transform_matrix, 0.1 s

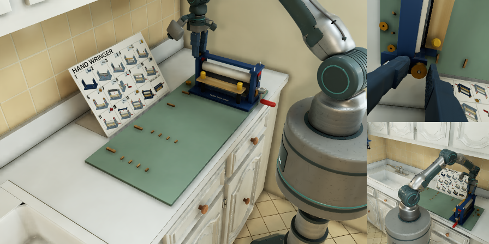R 548 -427 198, 3 4 -100, 44 90 5, 33. Base. Camera 290 936 852, 18 -78 -60, -98 -22 -2
matrix: -0.899 0.438 0.026 0.548 0.439 0.898 0.041 -0.427 -0.005 0.048 -0.999 0.198; gripper: 0.033
base: 0.000 0.000 0.000

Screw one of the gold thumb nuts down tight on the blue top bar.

matrix: -0.999 -0.040 -0.002 0.541 -0.040 0.998 0.051 -0.425 0.000 0.051 -0.999 0.198
